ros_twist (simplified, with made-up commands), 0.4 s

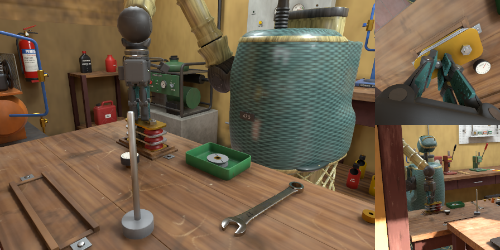R 554 -100 896, 0 1 -100, 65 76 0, 13. Camera 880 506 1075, -60 -74 -30, -77 63 0

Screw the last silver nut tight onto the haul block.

twist: {linear: {x: 0.000, y: 0.000, z: 0.001}, angular: {x: 0.01, y: 0.01, z: -2.01}}
gripper: {position: 0.000}
